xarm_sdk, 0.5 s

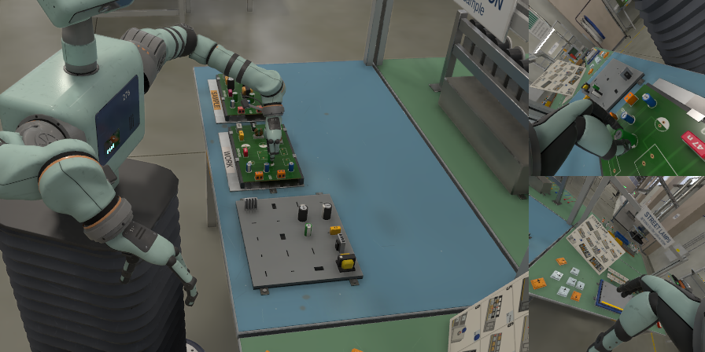R 366 -434 422, 0 0 -100, 100 0 0, 81, tips 13 -10 103, 18 89 104, 3 90 105. L 309 447 51, 0 0 -100, -47 88 1, 6, tips 13 -26 104, 13 -52 105, 5 -37 55. Base. Camera 635 -942 1040, -19 78 -60, 96 27 4
right.set_servo_cartesian([365.5, -433.6, 422.4, 180.0, 0.0, 90.0])
right.set_gripper_position(850)
right.move_thumb(12.6, -10.3, 103.3)
right.move_index(17.8, 89.0, 104.3)
right.move_middle(3.4, 89.6, 105.3)
left.set_servo_cartesian([308.9, 447.0, 50.6, 179.7, 0.0, -151.7])
left.set_gripper_position(64)
left.move_thumb(12.6, -25.9, 104.4)
left.move_index(13.2, -52.2, 105.5)
left.move_middle(5.4, -36.8, 54.9)
base.move(0.0, 0.0, 0.0)

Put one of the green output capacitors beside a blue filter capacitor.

right.set_servo_cartesian([365.4, -433.6, 422.4, 180.0, -0.1, 90.0])
left.set_servo_cartesian([309.2, 447.5, 45.8, 179.7, 0.0, -151.7])
left.set_gripper_position(0)
left.move_thumb(13.8, -31.3, 103.1)
left.move_index(14.0, -46.6, 104.0)
left.move_middle(5.3, -36.8, 54.8)
base.move(0.0, -0.2, 0.0)
